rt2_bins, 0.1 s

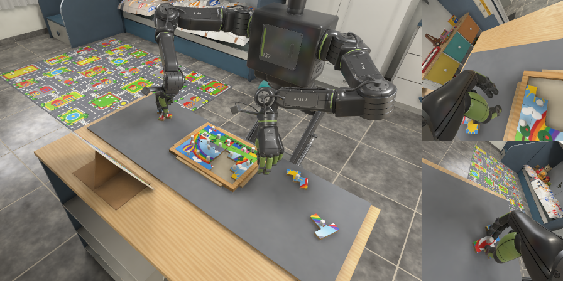R 430 -324 33, 1 0 -100, -40 -92 0, 19, tips 15 30 124, 24 64 125, 6 64 125, -10 40 66, -21 39 60. L 474 184 72, 1 0 -100, -71 -70 -1, 23, tips 15 -28 125, 24 -65 125, 6 -66 126, -10 -40 66, -21 -39 59. Base. Camera 1093 455 732, -60 -47 -65, -63 78 3

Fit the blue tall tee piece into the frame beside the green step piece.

0 128 128 128 128 128 128 205 128 128 128 128 128 128 128 128 128 128 128 128 128 128 128 132 148 128 128 128 139 194 128 128 128 128 128 128 128 128 128 128 128 128 128 128 128 128 128 128
